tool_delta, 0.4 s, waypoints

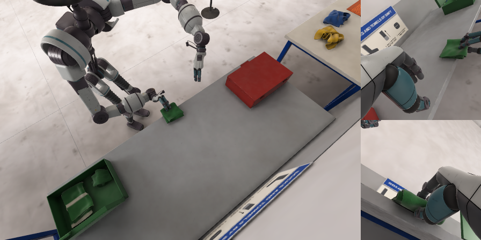R -177 1155 645, 57 21 -79, 13 -98 -17, 4, tips 21 46 153, 33 70 155, 5 70 156. L 53 1014 831, -1 98 -17, 8 17 98, 48, tips 21 -24 154, 30 -92 155, 6 -93 155. Base. Camera 1988, -6 90 42, 100 7 0

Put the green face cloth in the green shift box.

R500528491513501498496t504533486i496478490m501485493 L500500500500500500501t500500500i500499500m500500500 B500500500
